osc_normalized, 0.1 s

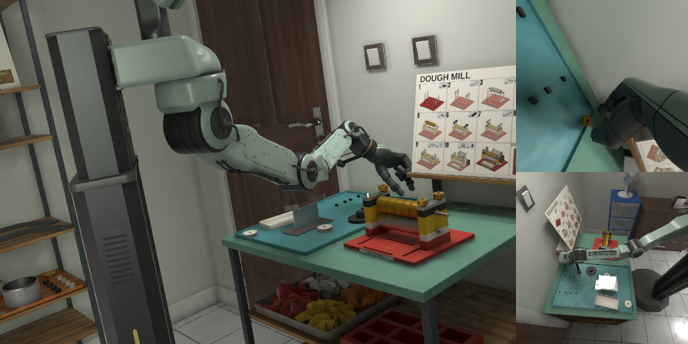R 728 477 822, 27 -45 -85, 87 50 1, 21, tips 19 28 148, 20 84 150, 8 53 90, -13 49 79. Base. Camera -1 -1158 1300, 16 97 -20, 97 -19 -16

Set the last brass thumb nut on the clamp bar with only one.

[-0.001, -0.006, -0.062, 0.000, 0.000, 0.000, 0.62, 0.000, 0.000, 0.000, 0.000, 0.000, 0.000, 0.000, 0.000, 0.000, 0.000, 0.000, 0.000, 0.000, 0.000, 0.000]
